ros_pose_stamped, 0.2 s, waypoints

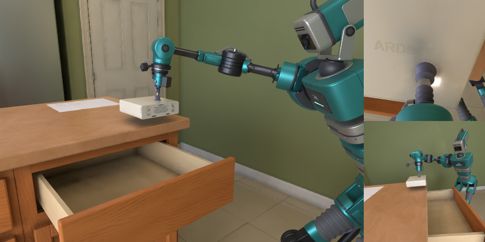R 629 -119 986, 14 1 -99, -42 -91 -7, 0. Camera 455 845 1156, 9 -97 -25, -100 -9 0
pose: {position: {x: 0.6293, y: -0.1189, z: 0.9859}, orientation: {x: -0.974, y: 0.217, z: -0.068, w: 0.019}}
gripper: {position: 0.0000}

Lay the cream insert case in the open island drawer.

pose: {position: {x: 0.6218, y: -0.1144, z: 0.9886}, orientation: {x: -0.974, y: 0.217, z: -0.068, w: 0.020}}
